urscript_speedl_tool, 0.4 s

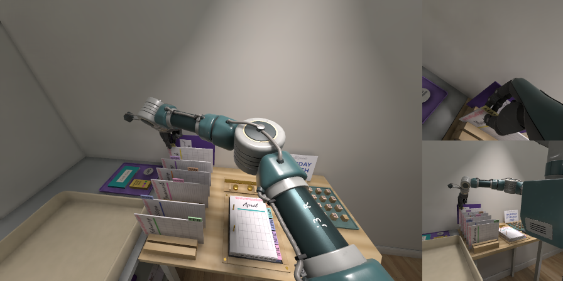R -181 361 516, 1 100 1, 11 -1 99, 7, tips 15 36 124, 24 57 126, 6 58 126, -10 40 66, -22 39 60. Base. Camera 580, 0 55 84, 100 0 0

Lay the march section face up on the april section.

speedl(in_tool([0.000, 0.000, 0.000, 0.00, 0.00, 0.00]), a=5)
rq_move(255)
set_thumb([0.002, 0.026, -0.007])
set_index([-0.004, -0.013, -0.003])
set_middle([0.000, -0.010, -0.004])
set_ring([0.000, 0.000, -0.003])
set_little([0.000, 0.000, -0.003])
set_base([0.000, 0.000, 0.000])
